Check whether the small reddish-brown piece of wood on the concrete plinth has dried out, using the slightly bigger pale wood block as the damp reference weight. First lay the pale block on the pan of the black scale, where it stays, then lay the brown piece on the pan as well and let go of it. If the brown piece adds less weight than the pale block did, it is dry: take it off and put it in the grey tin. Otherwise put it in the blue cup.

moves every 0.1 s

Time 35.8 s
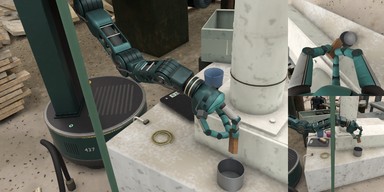C533 R544638394545584469442554561018t500477652i504502645m479512652e473616477

R500522500e500523500
R500519500e500522500
R500514500e500520499
R500508500
hold
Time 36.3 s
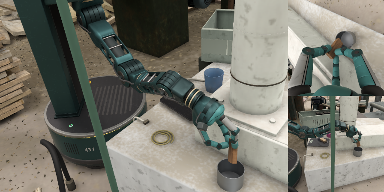C533 R544648394545584469442554561018t500477652i504502645m479512652e474626477

hold
hold
hold
hold
R500508499
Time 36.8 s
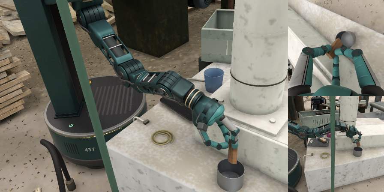C533 R544648394545584469442554561018t500477652i504502645m479512652e473626477

R501516498500500499500
R501522497
R501522497
R501518497
R501514497
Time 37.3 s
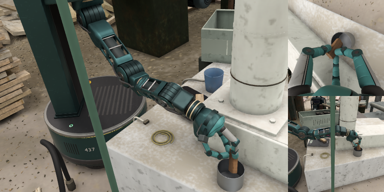C533 R545657393546583469442554561018t500477652i504502645m479512652e473626477

R501511498
R501510498
R500506499
R500502500
hold
